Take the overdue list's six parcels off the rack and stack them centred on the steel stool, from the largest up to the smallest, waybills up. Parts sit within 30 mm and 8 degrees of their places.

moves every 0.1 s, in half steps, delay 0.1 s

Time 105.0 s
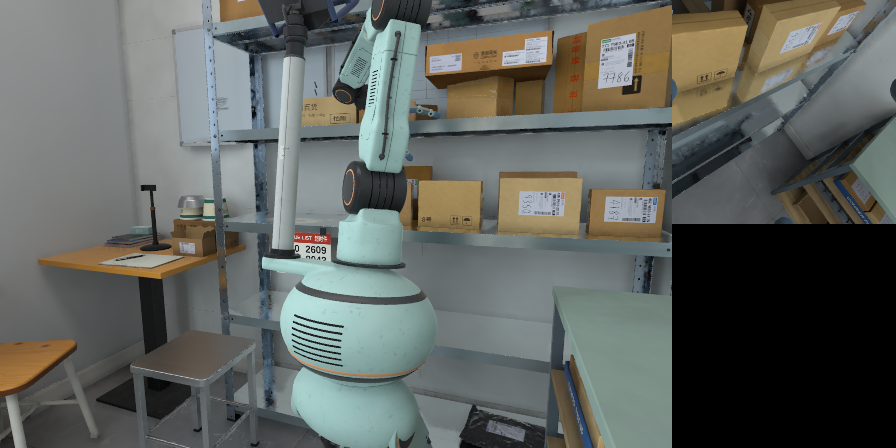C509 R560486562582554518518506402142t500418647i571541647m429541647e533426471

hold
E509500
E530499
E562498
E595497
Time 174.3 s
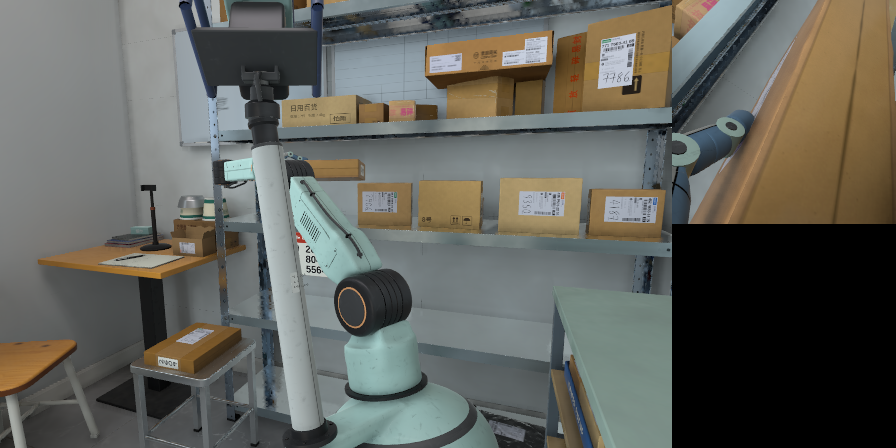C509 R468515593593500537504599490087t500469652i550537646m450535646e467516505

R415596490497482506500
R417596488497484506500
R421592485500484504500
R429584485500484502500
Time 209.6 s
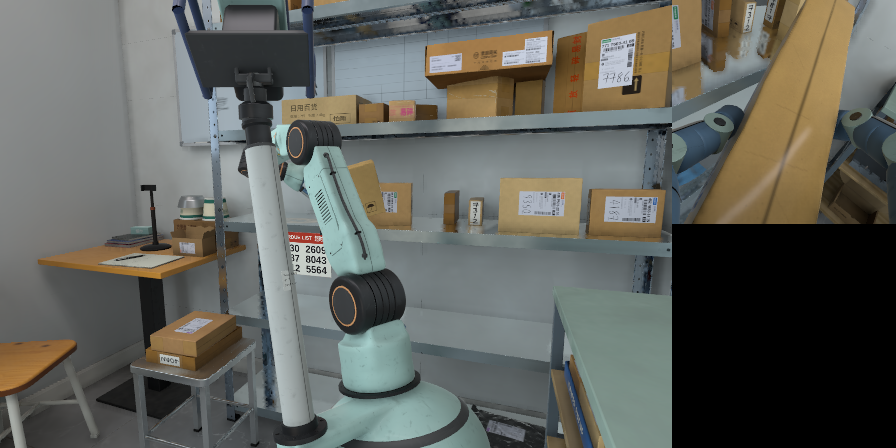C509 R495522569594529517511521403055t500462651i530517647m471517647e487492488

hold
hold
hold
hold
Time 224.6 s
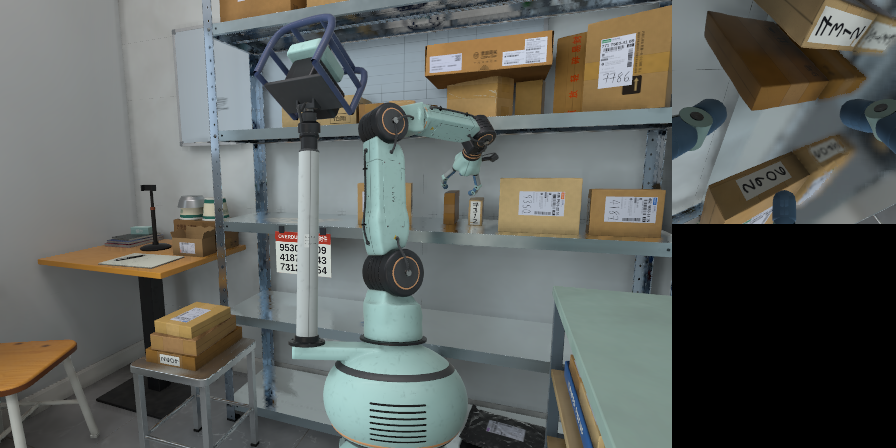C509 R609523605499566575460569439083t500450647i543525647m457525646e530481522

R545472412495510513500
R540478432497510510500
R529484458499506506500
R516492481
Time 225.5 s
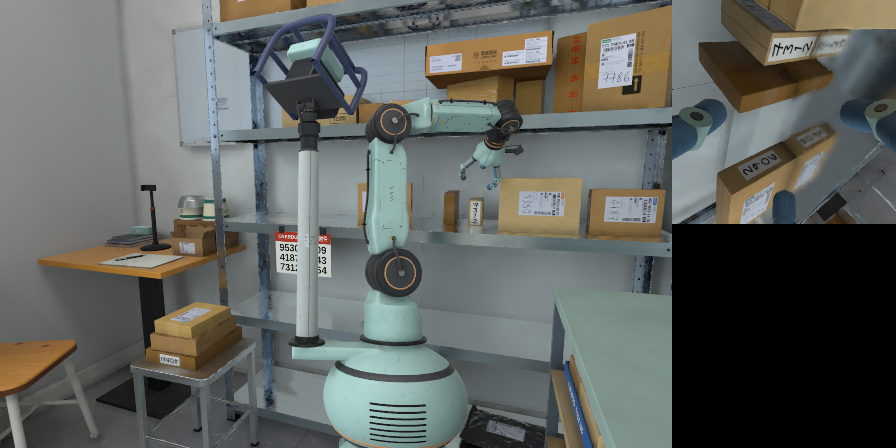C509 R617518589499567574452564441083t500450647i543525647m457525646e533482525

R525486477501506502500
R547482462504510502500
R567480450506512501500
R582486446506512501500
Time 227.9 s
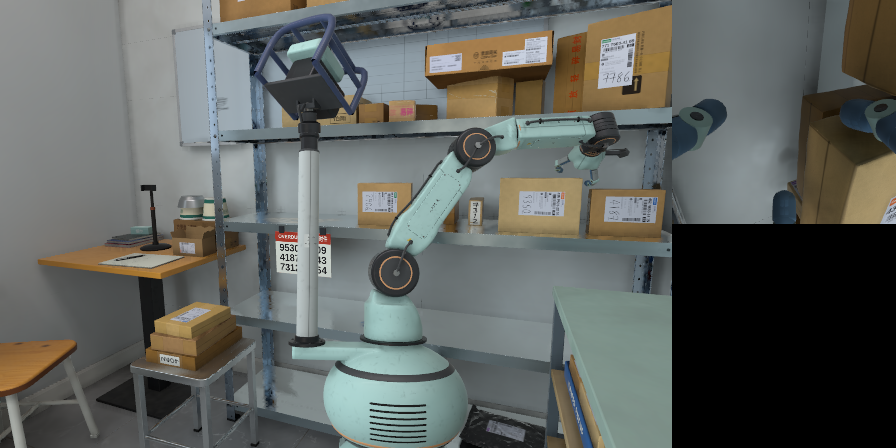C509 R692513577529543585439577483083t500450647i543525647m457525646e587498521

hold
R489500505
R477500509
R466498514
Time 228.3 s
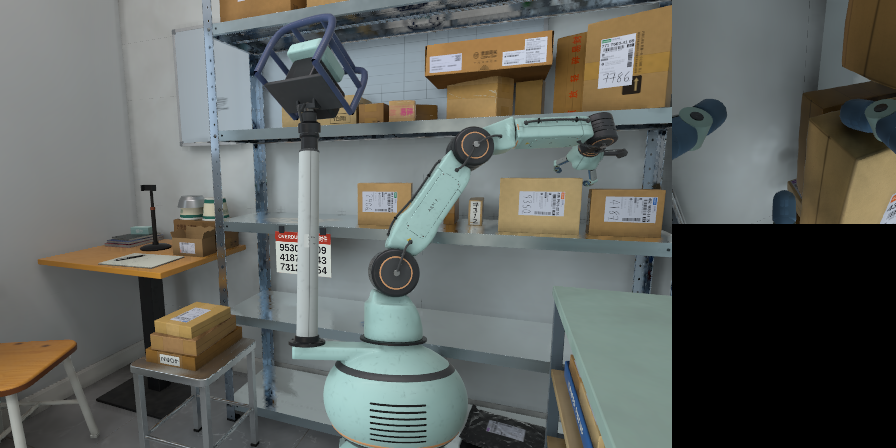C509 R689513578530543586439577483084t500450647i544524647m457525646e584496522

R462500515
R458500517500500500500i497503500
R458500517i496503500
R458500517i496504500
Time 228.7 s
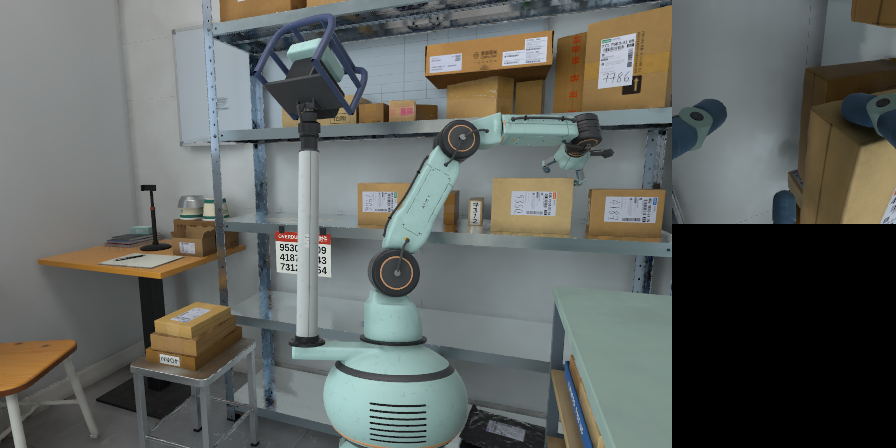C509 R681513582530542585439578483085t500450647i546523647m457525646e575492524

R458500517i495504500
R458500517
R457500516i495504499
R457500516i495503499
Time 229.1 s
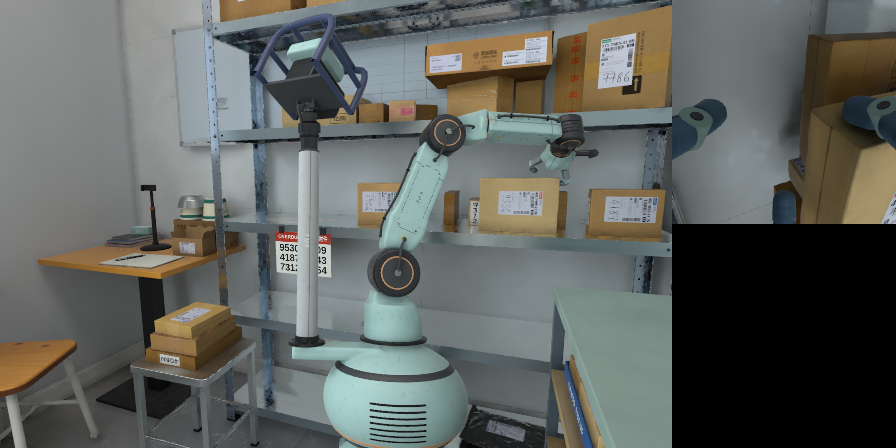C509 R673513585530542585439578483084t500450647i545525647m457525646e567488526

R458500517
R464500516i495503500
R469498512i496502500
R483500507
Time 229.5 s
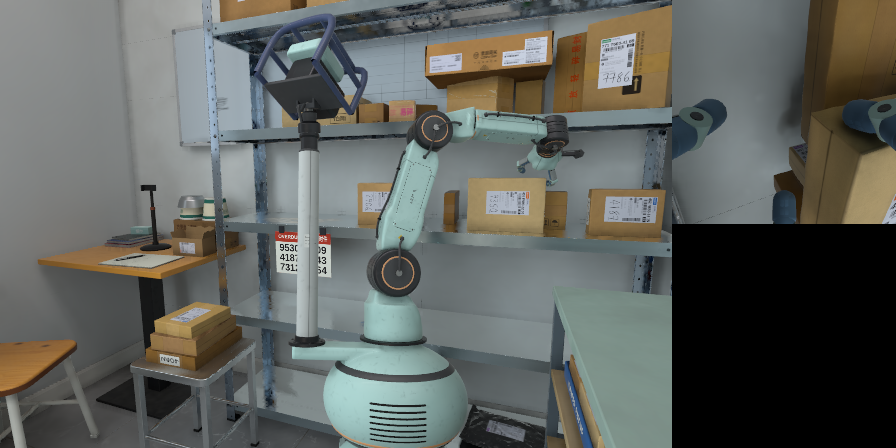C509 R665513588530542585439578483084t500450647i543526646m457525646e559486526

hold
R500500500
Ri497500500
Ri498500501
hold
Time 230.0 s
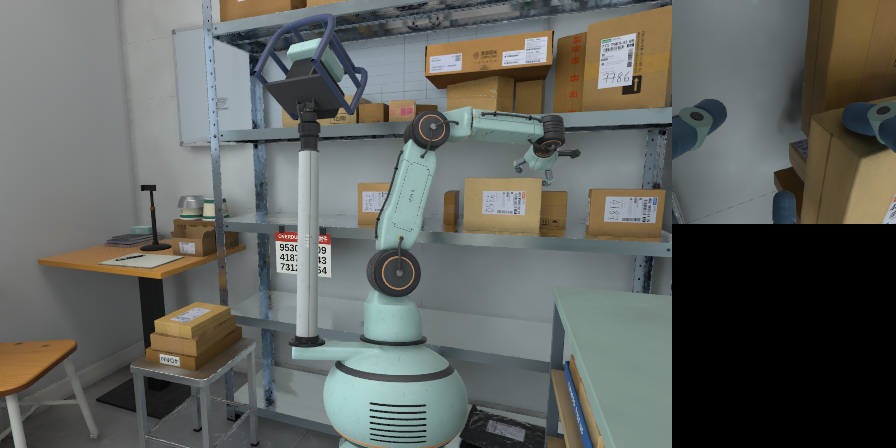C509 R664513589530543585439577483083t500450647i542527647m457525646e559486526

R498500501i499499501
hold
Ri500499500
hold
Ri500499499
R499498498
R500498493t500488500i511506500m489506501
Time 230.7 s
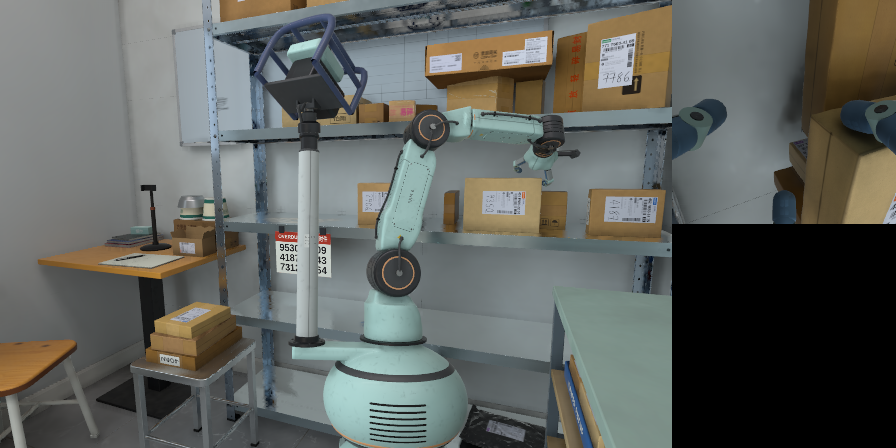C509 R664513589530543585439577483083t500450647i542525647m457525646e559486526

R499498481499500498500t500476500i522512500m479512500
R498494470498498494500t500471500i524514501m476513501
R495488462496494491500t500482500i519511499m481511499
R495486462492492486500t500492500i511506499
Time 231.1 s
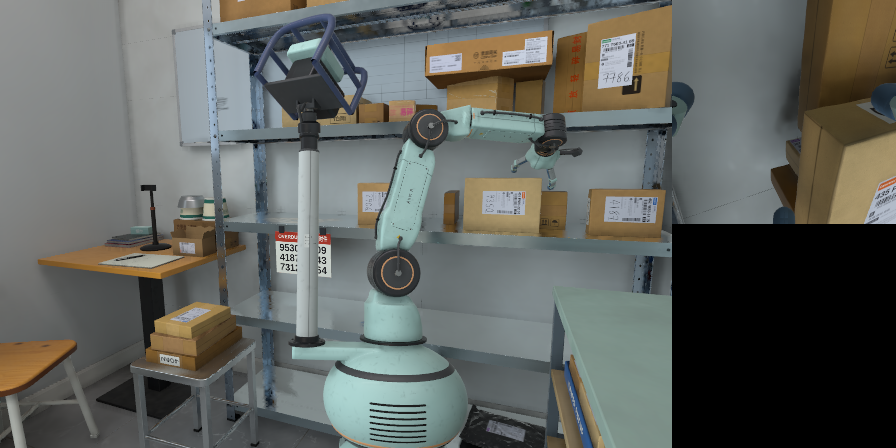C509 R663512583530543585442579480139t500422647i566539647m433539647e558485525

R496488466490492483500t500495499
R499494471487492482500
R502500472484490482500t500498499
R505508477482490481500
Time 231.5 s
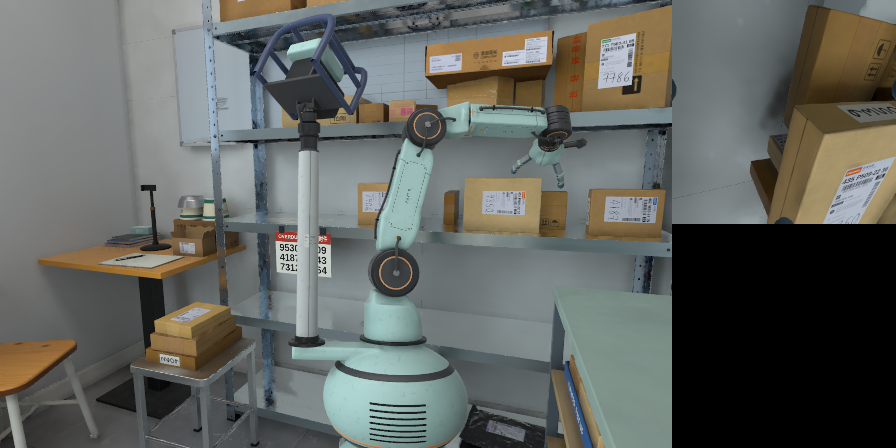C509 R663510576530547583455584469142t500417646i571541647m429541647e557485524

R507516478481490480500
R512522479478490479500
R515526480477488477500
R517528483477488477500
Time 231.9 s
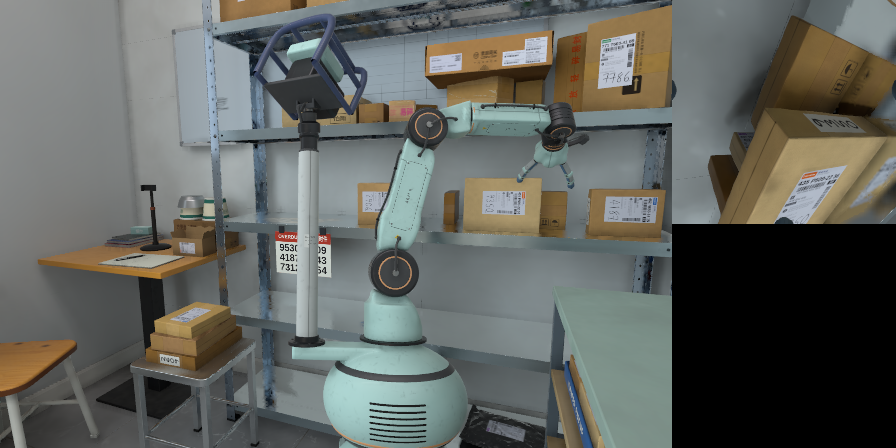C509 R665515571531555577471583452142t500418646i571541647m429541647e558485524

R521526485475488476500
R519520489478488479500
R514514492484492484500
R508508497490496490500
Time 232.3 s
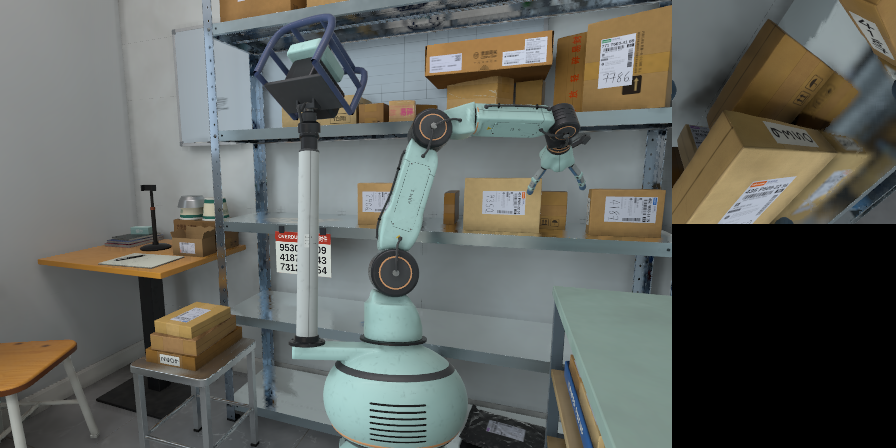C509 R669520568534562571488578438142t500418646i571541647m429541647e561486524

hold
R500500500
hold
hold
R504504499497496495500
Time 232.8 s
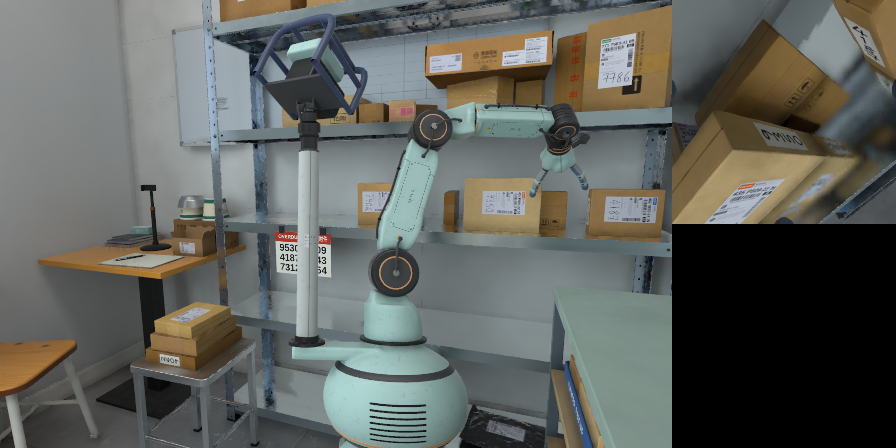C509 R669520568535563570490577436142t500418646i571541647m429541647e560485524

R510508497490494490500
R515512494484492484500
R519516492481488480500
R523518491477488477500
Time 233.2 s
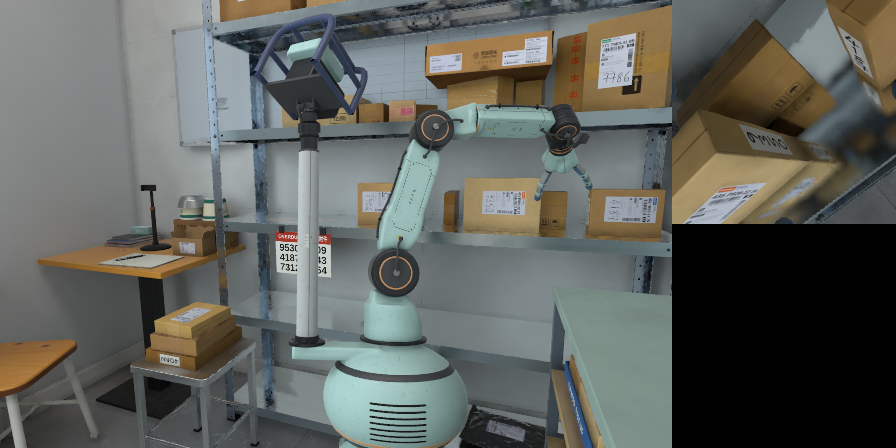C509 R672523567537566565503570428142t500418646i571541647m429541647e562486524

R524518493478488479500
R521514492477488477500
R521514492477486477500
R521514492478486479500
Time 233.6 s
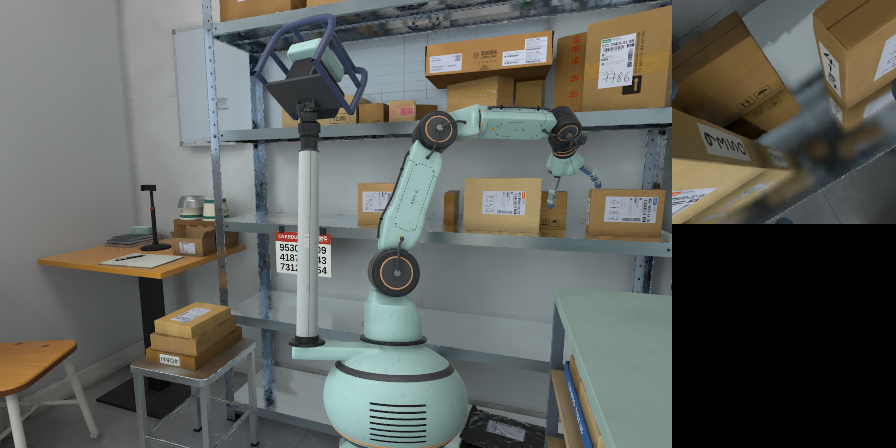C509 R677526565542571557520554418142t500418646i571541647m429541647e564487525

R523514494476486480500
R523512494476486480500
R521510495478486479500
R520512493478486479500
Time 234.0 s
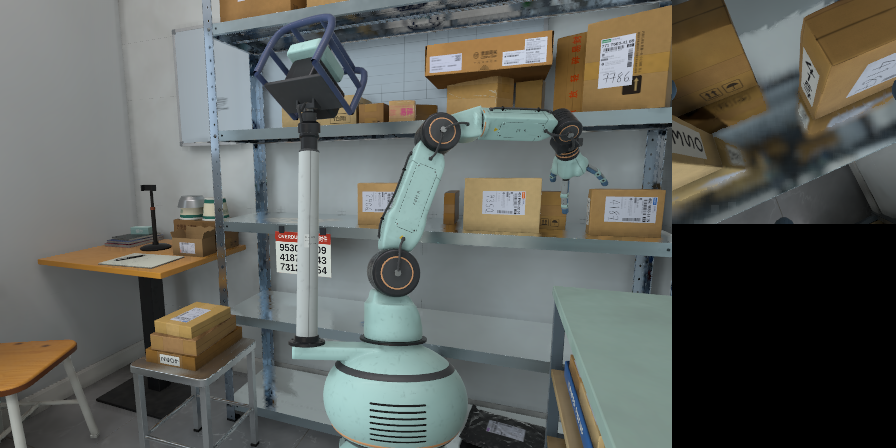C509 R682529563547573549536535414142t500418646i571541647m429541647e566488525

R521512495475486479500
R523510494473484480500
R523508494474484481500
R523508494476486480500
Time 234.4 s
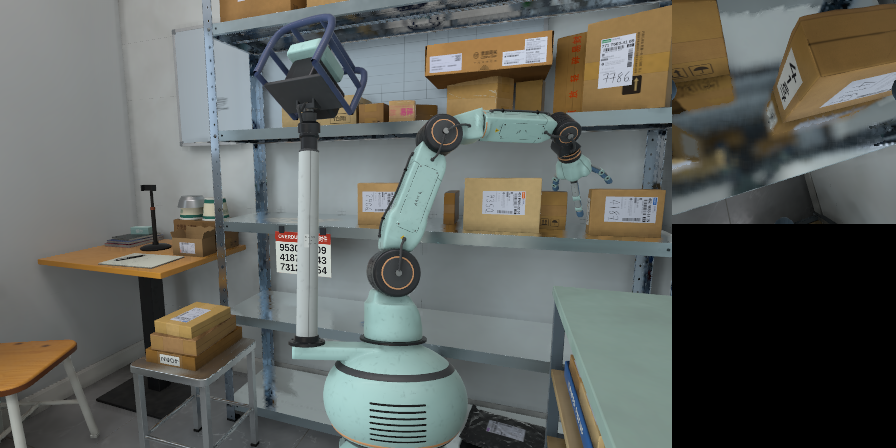C509 R687532561552575541550512414142t500418646i571541647m429541647e568489526

R519508496476486480500
R519506496476484483500
R521506495477486485500
R522508497478486483500
